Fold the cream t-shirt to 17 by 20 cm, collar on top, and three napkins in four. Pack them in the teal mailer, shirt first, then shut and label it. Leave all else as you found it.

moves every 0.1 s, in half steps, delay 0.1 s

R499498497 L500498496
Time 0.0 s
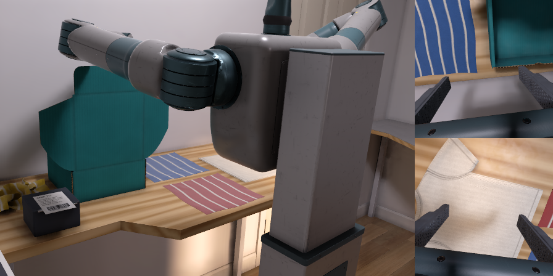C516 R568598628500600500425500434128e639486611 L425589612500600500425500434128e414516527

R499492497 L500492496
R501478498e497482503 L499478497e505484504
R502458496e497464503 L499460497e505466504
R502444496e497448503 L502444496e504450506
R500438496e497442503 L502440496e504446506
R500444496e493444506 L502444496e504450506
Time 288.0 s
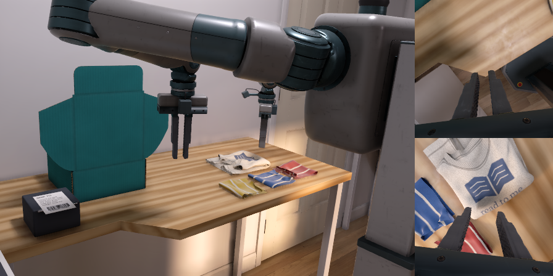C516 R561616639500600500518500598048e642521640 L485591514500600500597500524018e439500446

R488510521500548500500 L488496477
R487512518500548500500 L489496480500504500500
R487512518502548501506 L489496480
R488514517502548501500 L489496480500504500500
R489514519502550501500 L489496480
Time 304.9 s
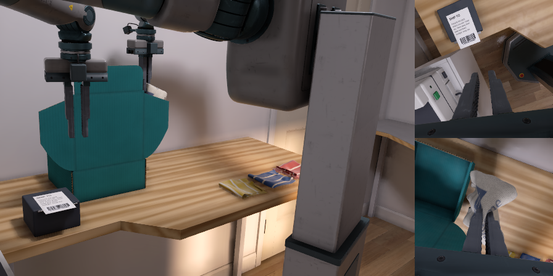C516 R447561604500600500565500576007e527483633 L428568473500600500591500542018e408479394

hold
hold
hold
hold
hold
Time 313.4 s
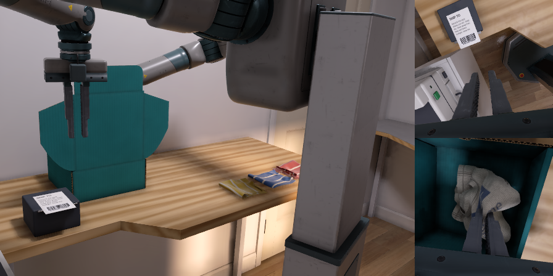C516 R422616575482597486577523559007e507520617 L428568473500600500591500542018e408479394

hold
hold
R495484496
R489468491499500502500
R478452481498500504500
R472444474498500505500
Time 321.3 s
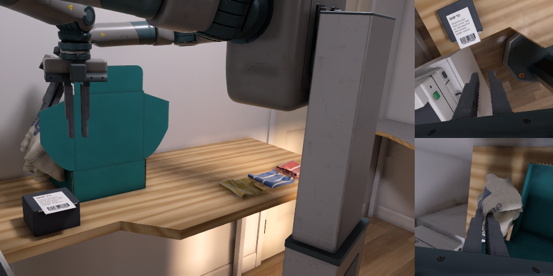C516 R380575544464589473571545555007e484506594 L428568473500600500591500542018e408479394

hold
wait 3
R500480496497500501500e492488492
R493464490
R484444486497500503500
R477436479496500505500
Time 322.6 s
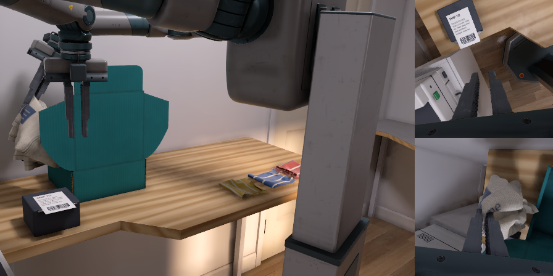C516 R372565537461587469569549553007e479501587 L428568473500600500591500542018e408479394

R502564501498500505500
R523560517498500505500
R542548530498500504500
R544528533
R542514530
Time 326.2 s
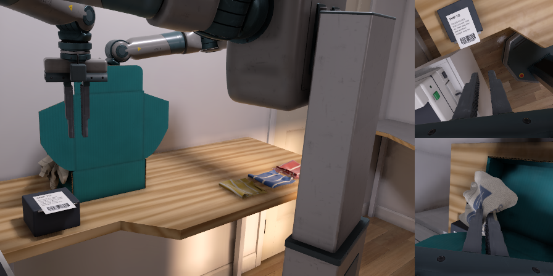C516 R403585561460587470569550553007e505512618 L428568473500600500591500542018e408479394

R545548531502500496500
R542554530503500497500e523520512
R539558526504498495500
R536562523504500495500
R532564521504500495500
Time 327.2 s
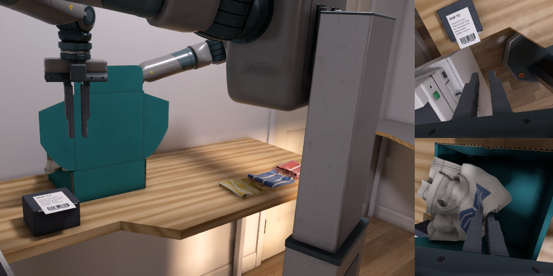C516 R416609571467591474572542555007e513522621 L428568473500600500591500542018e408479394

R511544505
R507526503504500495500
hold
hold
hold
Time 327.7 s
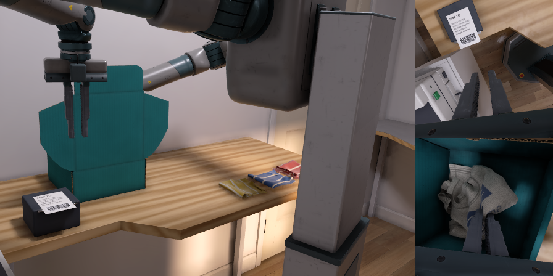C516 R418618572472593478574536557007e511525618 L428568473500600500591500542018e408479394

hold
hold
R494474493501500498500
R484450486504500495500
R474418480505500494500e455446484
R469400475507500490500
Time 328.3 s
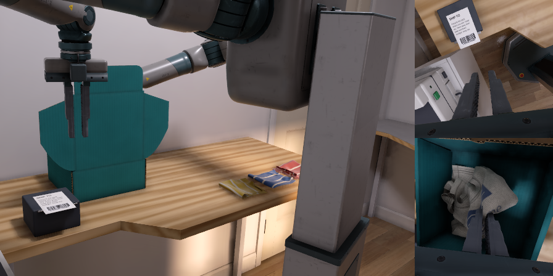C516 R417614571473594479574534558007e510524617 L428568474500600500591500542018e408479394

R468386475507500490500
R469380475507500490500
R471378476508500492500
R473376477508500492500
R477376479506500492500
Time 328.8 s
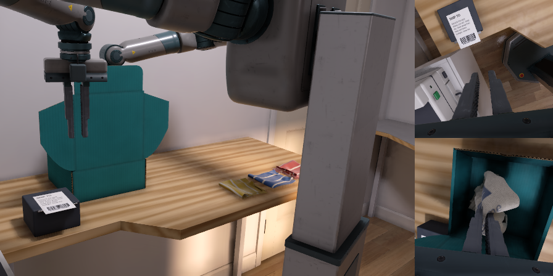C516 R410592566479596484576526559007e500509613 L428568473500600500591500542018e408479394

R481374483506500492500
R494374493506500492500
R507374503506500492500
R525376518507500490500
R539382531507500490500
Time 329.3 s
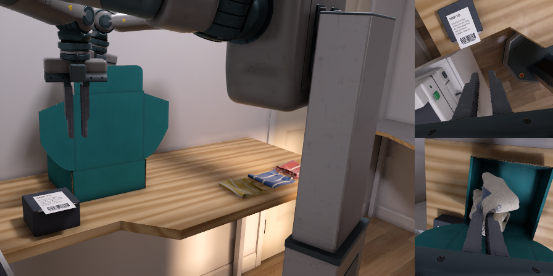C516 R407567564484598488578520560007e494494610 L428568473500600500591500542018e408479394

R560402547507502490500e527428523
R578424561508504488500e545442537
R592448574508506488500e560460551
R598466579507506490500e569476557
R601478582504506491500e573480557
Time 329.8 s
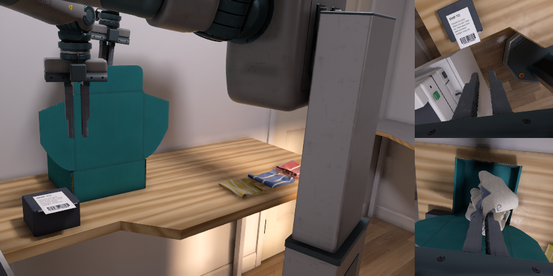C516 R420550575491599494580511559007e501480616 L428568473500600500591500542018e408479394

R603486583504506491500
R606492582504508491500
R606494580504508491500
R608498577503510493500
R609498575502510495500
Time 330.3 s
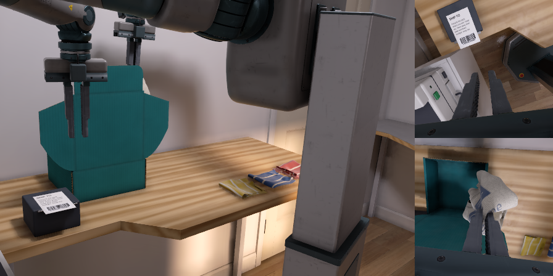C516 R440548591496600497583505555007e519477628 L428568473500600500591500542018e408479394

R611500571502510495500
R613500570504510495500
R616500565504510495500
R617500561502512495500
R619500553502512495500e606502528
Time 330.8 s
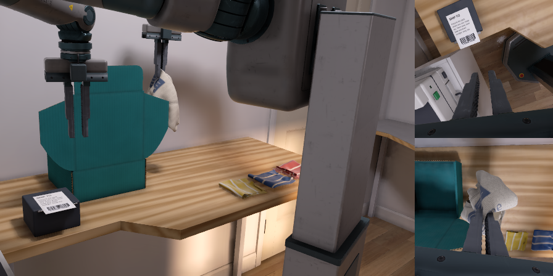C516 R462548606498600499587502549007e540477638 L428568474500600500591500542018e408479394

R622502546502514496500e610504523
R624502531502514496500e616500519
R627502519501514498500
R629502505501514498500
R630502494499514497500
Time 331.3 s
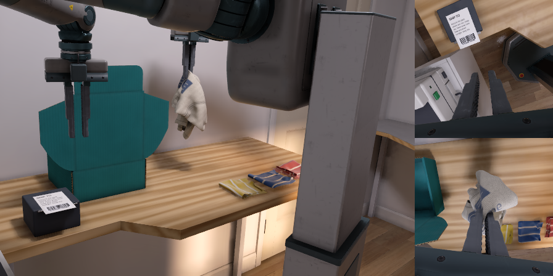C516 R487549614499600500591501541007e564478643 L428568474500600500591500542018e408479394

R627502485499514497500
R627502476499516497500
R625502466501516498500
R621502460500514500500
R599500459498512499500
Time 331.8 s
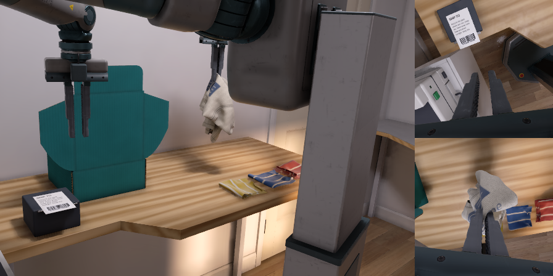C516 R512550610499600501595500531007e589481643 L428568474500600500591500542018e408479394

R575500464499510497500
R544498476499506497500
hold
R507498494
hold
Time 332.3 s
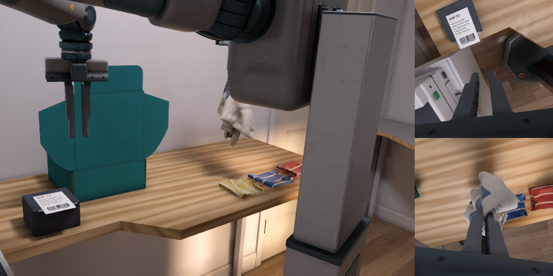C516 R524550605500600500596500526007e601484640 L428568474500600500591500542018e408479394

hold
hold
hold
hold
R500500496
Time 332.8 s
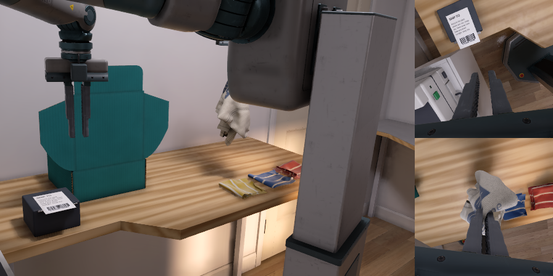C516 R524550605500600500596500526007e601484640 L428568474500600500591500542018e408479394

Re491492500
hold
hold
hold
hold
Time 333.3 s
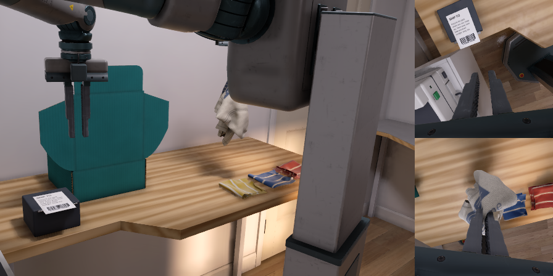C516 R524550604500600500596500526007e601483640 L428568474500600500591500542018e408479394

R501498498
hold
hold
hold
hold
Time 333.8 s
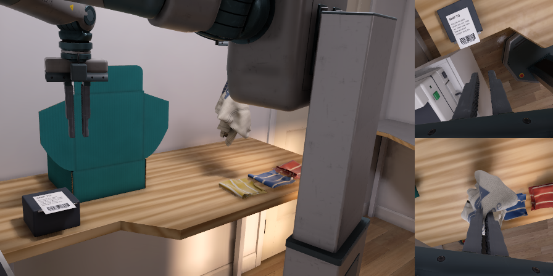C516 R524550604500600500596500526007e601483640 L428568474500600500591500542018e408479394

hold
B500499500
B498494501
B496485502
B494475504
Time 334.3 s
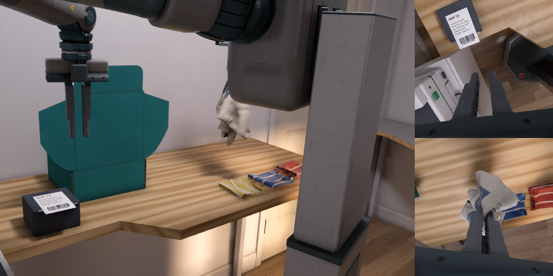C516 R524550605500600500596500526007e601483641 L429568474500600500591500542018e408479395

B492466505
B490458506
B488451507
B486445509
B485440510
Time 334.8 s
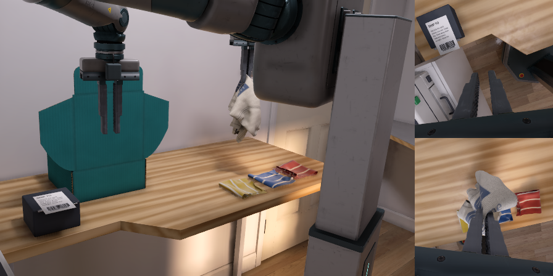C516 R539550619500600500596500529007e613483655 L446568487500600500590500544018e425479405

B485436510
B484433510
B483433510
B484433510
B485435510
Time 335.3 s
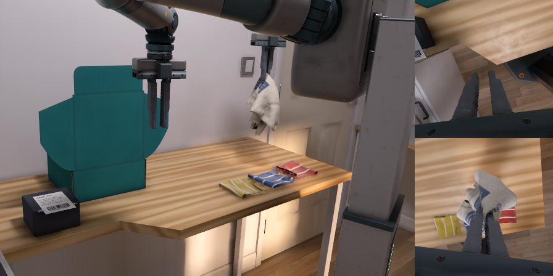C516 R561550643500600500595500532007e633483681 L473568507500600500588500547018e455479424

B485438510
B486443509
B487449507
B489456506
B491464506
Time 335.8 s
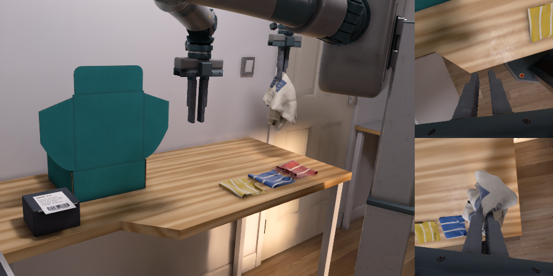C516 R579550665500600500594500535007e651483706 L497567526500600500586500550018e481479442

B494473505
B496482503
B498491501
hold
hold
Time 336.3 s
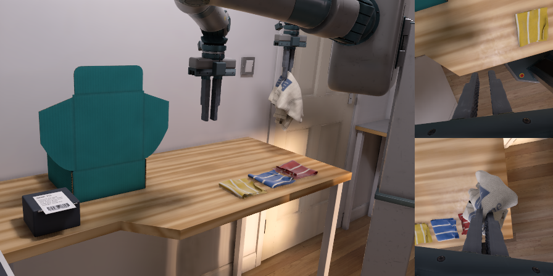C516 R585550672500600500593500536007e657483716 L504568532500600500586500551018e492479450

hold
hold
hold
hold
R503498499
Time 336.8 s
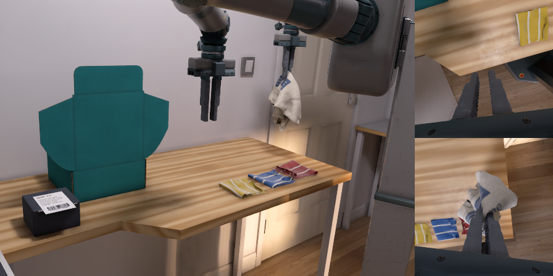C516 R585550672500600500593500536007e658483716 L504568532500600500586500551018e492479450

hold
hold
hold
R503504499e497506501 L503504499e499506502
R503518499e497518501 L503516499e499518502
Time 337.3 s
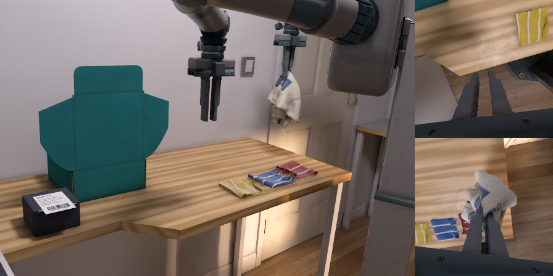C516 R585550672500600500593500536007e658483716 L504568532500600500586500551018e492479450

R503534499e497536501 L503534499e499536502
R501552498e496552500 L501552498e498552504
R501566498e496562500 L501566498e497564503
R501570498e496564500 L501570498e497566503
R501566498e497562501 L503568499e497564503
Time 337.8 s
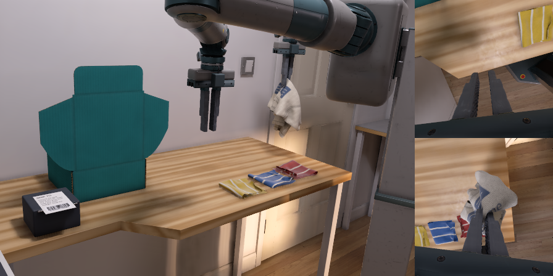C516 R585559672500600500593500536007e658490716 L504577532500600500586500551018e492486450

R503560499e497560501 L503562499e498562504
R503558497e497560501 L503560499e499562502
R503558499e497562501 L503558499e499562502
R501556498e497560501 L501556498e499560502
R501546498e497556501 L501546498e500554500
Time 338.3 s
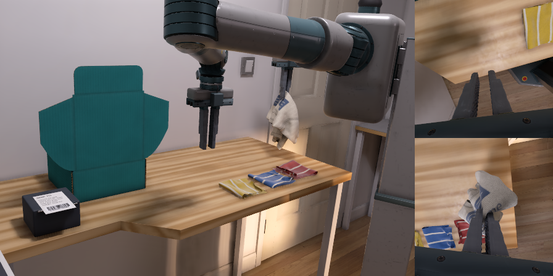C516 R585572672500600500593500536007e658503716 L504590532500600500586500551018e492499451

R501530498e497540501 L501532498e501538498
hold
R503504499
hold
hold
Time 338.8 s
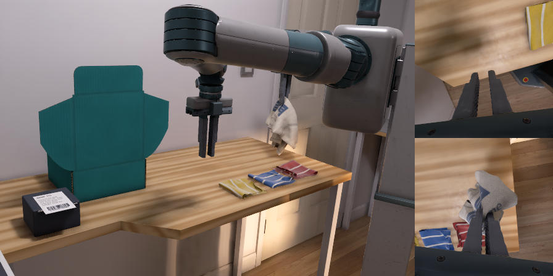C516 R585577672500600500593500536007e658510716 L504595532500600500586500551018e492506450

hold
hold
hold
hold
hold
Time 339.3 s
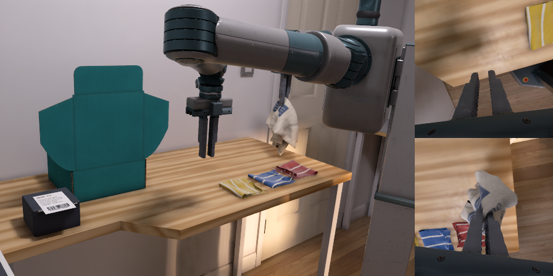C516 R585578672500600500593500536007e658510716 L504595532500600500586500551018e492506450

hold
hold
hold
hold
hold
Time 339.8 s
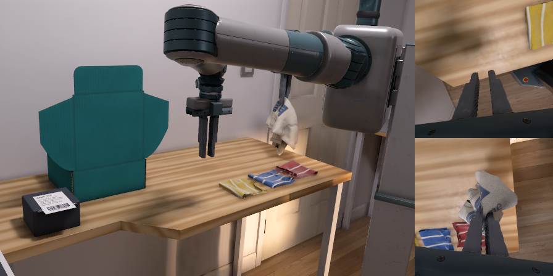C516 R585578672500600500593500536007e658510716 L504595532500600500586500551018e492506450

hold
hold
hold
hold
hold
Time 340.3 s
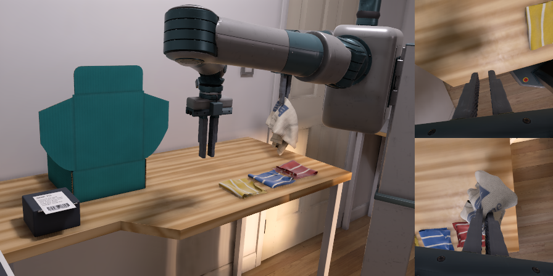C516 R585578672500600500593500536007e658510716 L504595532500600500586500551018e492506450

hold
hold
hold
R495514496502500496500
R486532492503500493500
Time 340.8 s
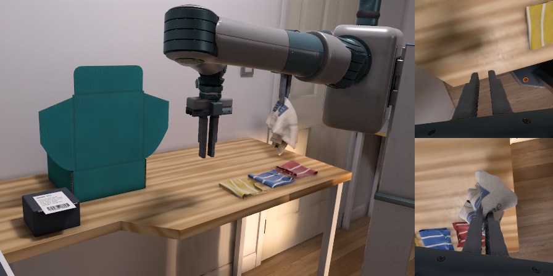C516 R585578672500600500593500536007e658510716 L504595532500600500586500551018e492506450

R474552489505502489500
R467566485505502489500
R461570485506502487500
R458572481506500487500
R454568480506500487500e384516494
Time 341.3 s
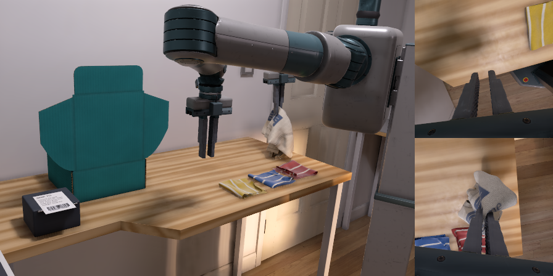C516 R579589670508600503593491536007e644512717 L504595532500600500586500551018e492506450

R451568478506500487500
R447562476506500487500
R443558477507500485500
R439554475507500485500 L503498499
R437550474507500485500
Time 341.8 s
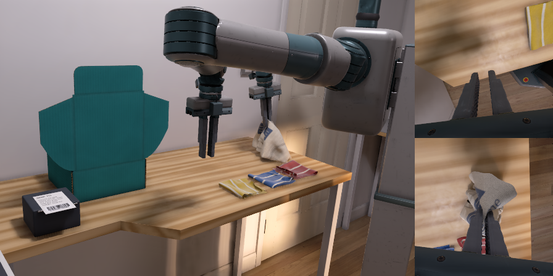C516 R568602665518598507592481535007e621516715 L504595532500600500586500551018e492507450

R436546471507500485500
R436546471507500485500
R435546473506500487500
R437550474506500487500
R439550475506500487500
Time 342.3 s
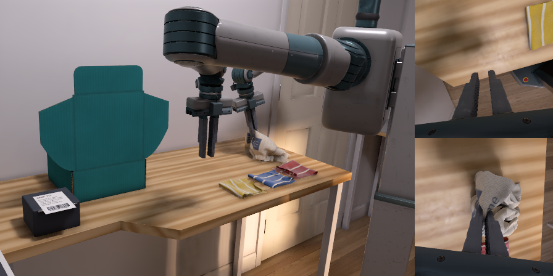C516 R555612660529595511589469534006e597522708 L504595531500600500586500551018e492507450

R439552475506500487500
R439552475506500487500
R441554476506500487500e411538434
R441556476506500487500
R444554477505500489500
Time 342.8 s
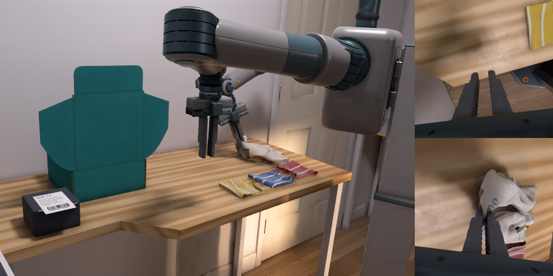C516 R542623655538591514585459533006e579529697 L504595531500600500586500551018e492507450

R454548481504500491500
R464536486503498493500
R479522493
R491510496
R498502499502500501500
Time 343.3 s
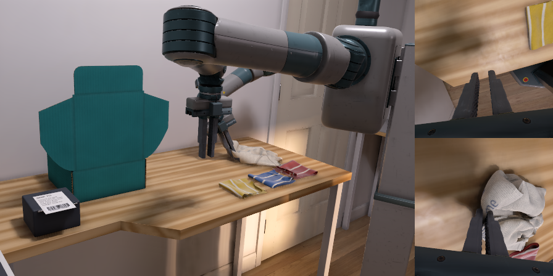C516 R533632652544588516582453532006e567536686 L504595531500600500586500551018e492506450

hold
hold
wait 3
R503498503
hold
hold
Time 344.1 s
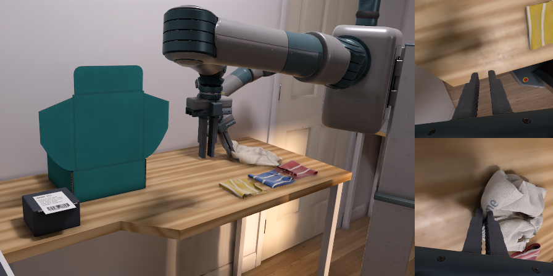C516 R533632652544588517582453532006e567537685 L504595531500600500586500551018e492506450

hold
hold
hold
R502496501500500500512
R500494500500500500528
R496490498499500502500
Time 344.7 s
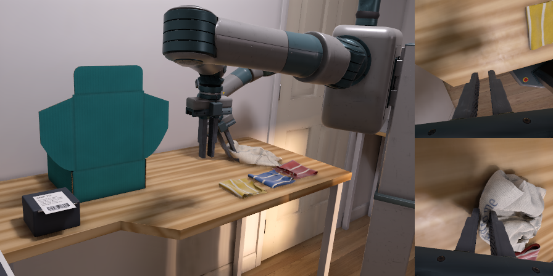C516 R533632652544588517582453532032e567536685 L504595531500600500586500551018e492506450

R491486496498500505506 L505498504
R484478493495500511500 L509500524
R476468489494500517500 L516500549500502500500
R472454490491500525500 L525502577
R471444491490500528500 L534504596500504500504e446486625
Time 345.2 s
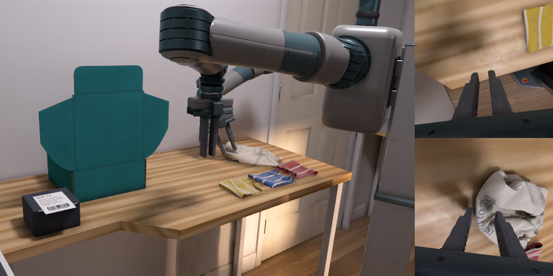C516 R530628651538591515585459533040e568534687 L505595536500600500586500551018e490506454

R477442497489500526500 L543506605e448488641
R488448503489502519497 L549506607e454490646
R497448512490504517500 L554506605502502501500e462496643
R504446521488504517500 L556508604502504501504e470500646
R512448527488504517500 L559508603e478504643
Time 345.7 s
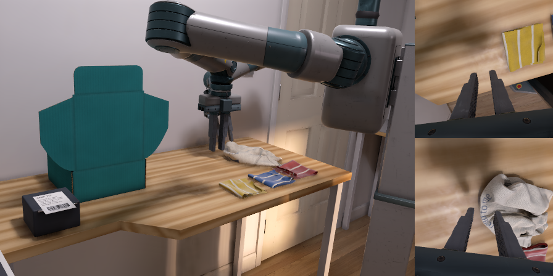C516 R526617651523597508591476534037e574527694 L513597556500600500587500549027e480503481

R520450533488504517500 L564508603504504502500e486506640
R528458536488504517500 L566508602506504501500e493510633
R534462537488504517500 L567508600506504501500e500512632
R539470539490504513500 L568506598506504501500e508514630
R546476540491506509500 L569508595505504502504e514516631
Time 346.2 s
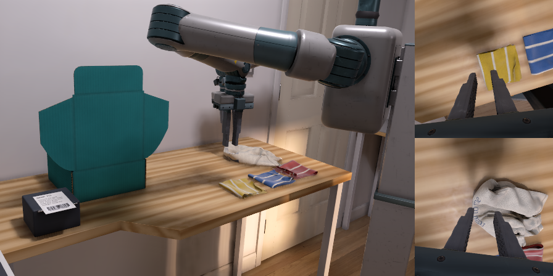C516 R530608658511599499594490533037e589522704 L525599577499600502588500547026e477504510

R548482539 L569508595505504502500e520514627
R550486540494504504500 L570508593505504502500e526516623
R550488540 L570508593e530516619
R552490541497504503500 L573506592506504501500e536516615
R552490541497504503500 L573504592
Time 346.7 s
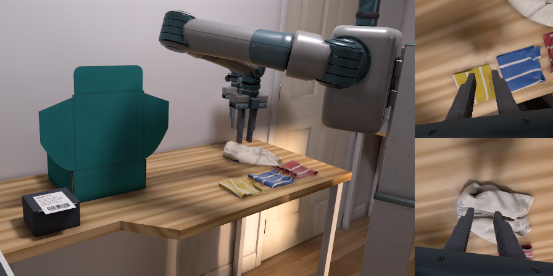C516 R540605667507600495595495531037e606521711 L539601597498600504589500545030e481507537

R552492541497504503500 L573506592506504501504
R552494541497502503500 L574506590505504502500
R550494540497502503500 L574506590505504502504
R550496540497502503500 L574504590505504502500e561512599
R548496539 L575504588506504501500e560512590
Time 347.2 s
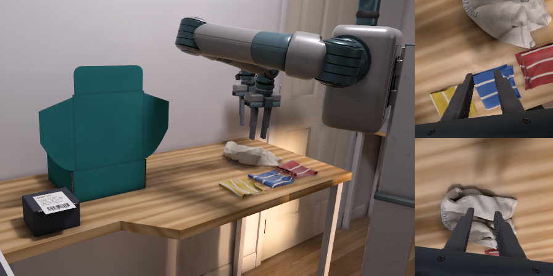C516 R550604676505600492596498529037e621521715 L554602616497600507591500542038e491510559

R543496532497502501500 L575504588508504501500e566512588
R533496524 L576504589
R520496513 L577502587505502502500
R511498505 L574502584505502502500
L565502571505504502500
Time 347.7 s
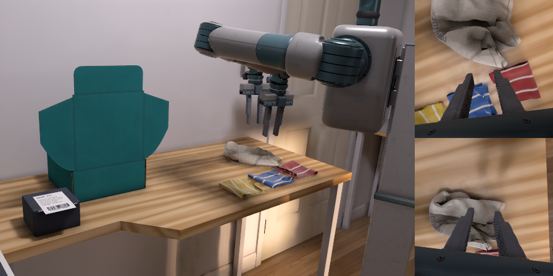C516 R557604681504599490596499528037e632521717 L569603635496599510591500540038e504512578

L551502553
L530500531
L516498514
hold
hold
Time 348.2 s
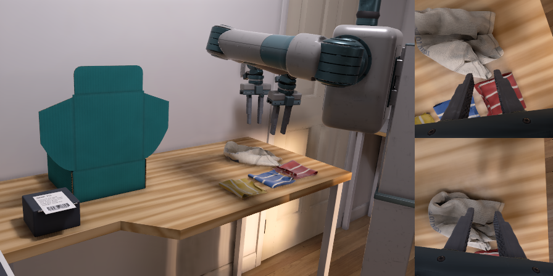C516 R557604682504599490596499528037e633521717 L577604644495599512592500539038e514514587

hold
hold
hold
R500498496 L500498496
L499498493
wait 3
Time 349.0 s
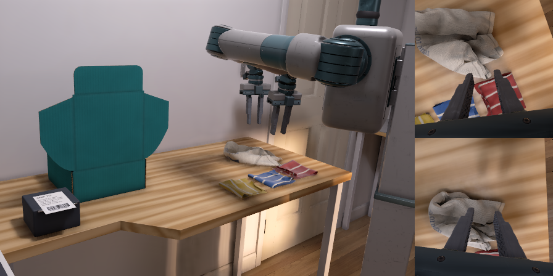C516 R557604682504599490596499528037e632521717 L577604643495599513592500539038e514514587

hold
R510514493501504503500 L505502498504494500500
R520532489503506503500 L510506498508486501500
R533554484506510505500 L517512497512478503500
R540568483508514506500e526522501 L520516496514474504500
R543578482510518507500 L521518496515470505500
